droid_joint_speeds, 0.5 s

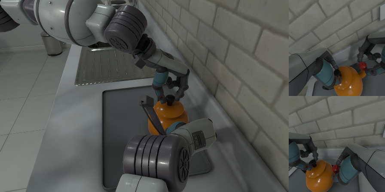R joints 124 32 -78 89 68 -48 83, 919 65 118, 6 70 -71, 100 -8 0, 19, tips 21 31 153, 23 86 154, 8 54 93. L joints -23 144 63 85 85 -59 54, 927 177 150, 3 0 -100, -100 -4 -3, 12, tips 21 -35 153, 25 -80 155, 9 -56 87. Torso joints 284. Camera 729 -252 520, 20 76 -62, 96 -26 -1

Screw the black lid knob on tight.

[0.00, 0.00, 0.00, 0.00, 0.00, 0.00, 0.00, 0.84, 0.000, 0.000, 0.000, 0.000, 0.000, 0.000, 0.000, 0.000, 0.000, 0.00, 0.00, 0.00, 0.00, 0.00, 0.00, 0.00, 1.00, -0.017, -0.015, 0.002, 0.017, 0.012, 0.000, 0.000, 0.000, 0.000, 0.000]
